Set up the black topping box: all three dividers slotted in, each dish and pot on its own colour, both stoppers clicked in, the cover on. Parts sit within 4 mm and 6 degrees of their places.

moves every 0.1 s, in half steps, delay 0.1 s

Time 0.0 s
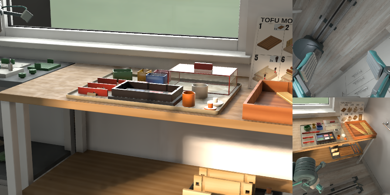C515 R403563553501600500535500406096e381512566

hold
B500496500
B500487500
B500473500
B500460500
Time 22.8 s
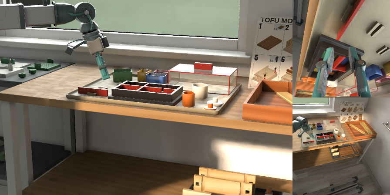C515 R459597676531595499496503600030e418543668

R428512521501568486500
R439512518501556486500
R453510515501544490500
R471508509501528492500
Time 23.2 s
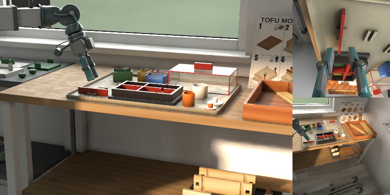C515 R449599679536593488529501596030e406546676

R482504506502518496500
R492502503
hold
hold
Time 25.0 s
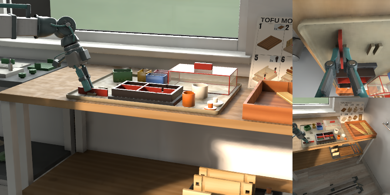C515 R446609680536592485537500593005e404555677

R500476500
R504454498500496500500
R510434497500492500500
R525422491500482500500
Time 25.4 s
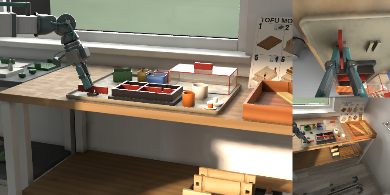C515 R447604680536592486536500593005e404550676

R543420488500472500500
R566438479500456500500
R586458473500442500500
R603478468500430500500
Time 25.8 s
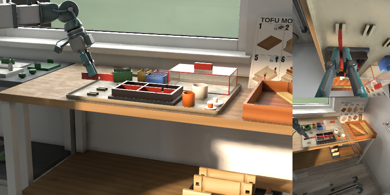C515 R454593678538592493519500598005e411541671

R613490465500422500500
R619496462500418498500
R619498460500416498500
R619500460500416498500
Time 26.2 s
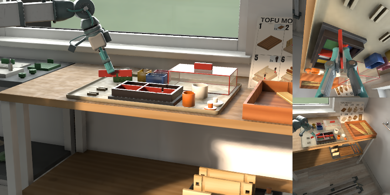C515 R472591672537592509477500597005e429539659

R619500460500416498500
R619500462500416498500
R619500462500418498500
R611502463500422500500
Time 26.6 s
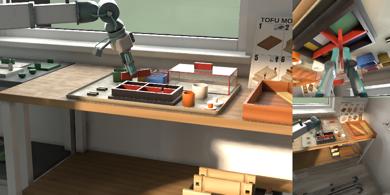C515 R491591666530592525436500576005e453539646

R601506466500428500500
R584520472500440500500
R564532478500454500500
R541538486500470500500
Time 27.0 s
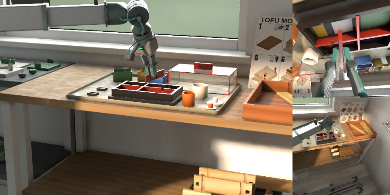C515 R507592660518592534412500547005e474541638

R523532492500482500500
R512520495
R504510498
hold
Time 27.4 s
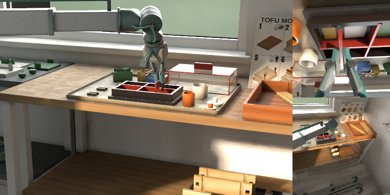C515 R511597659514592536407500537005e478545637

hold
hold
hold
R500500500506500497500
R500500500510498495500
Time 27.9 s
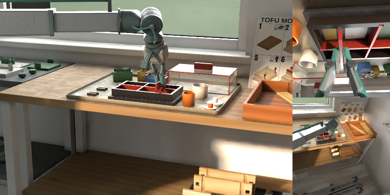C515 R511598659515592537407500537005e478545637

R500504500
R500508500506500497500
R500512498
R500512496
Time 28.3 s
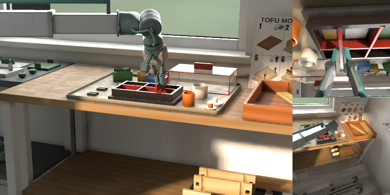C515 R511599659516590540407500536005e477547635

R500512498496500502500
R502512502490500505500
R502512502
R502514502
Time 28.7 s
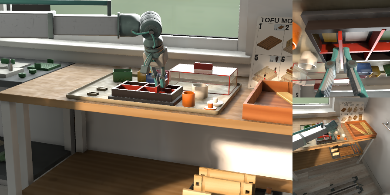C515 R511601659514592537407500536005e478548636

R500514500
R500516500
R500516500
R500516500
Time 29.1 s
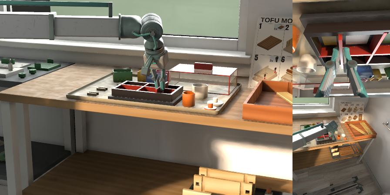C515 R511603659514592536407500536005e478550636

R500516500
R500514500
R500510500
hold
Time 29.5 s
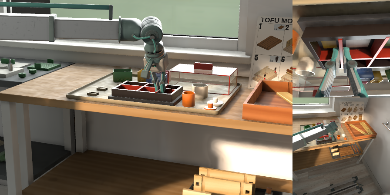C515 R511605659514592537407500537005e478552636

hold
R502502500498500500516
hold
hold
R500500500
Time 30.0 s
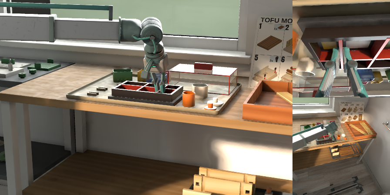C515 R512606659514592536407500537013e479552637

hold
hold
hold
R500494500
R500484500
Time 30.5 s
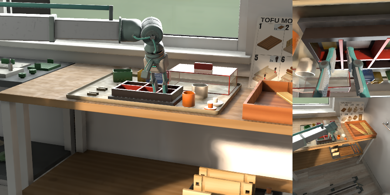C515 R511605659514592536407500536022e479552637

R504466498498496498500
R508448495491490495540
R517444490483480490540
R525450487473472487540
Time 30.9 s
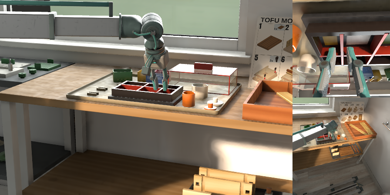C515 R512600658514593534406502534023e479546638

R536468480462460484536
R544484476452450481500
R549494471446442481500
R551502471442440484500
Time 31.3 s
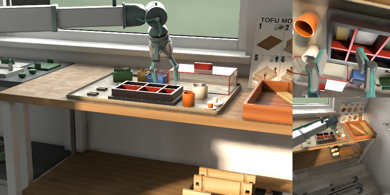C515 R519595655518597514402518505063e484540644

R553504469439438488500
R555506468437438492500
R553508471437440496500
R549508471442444500500
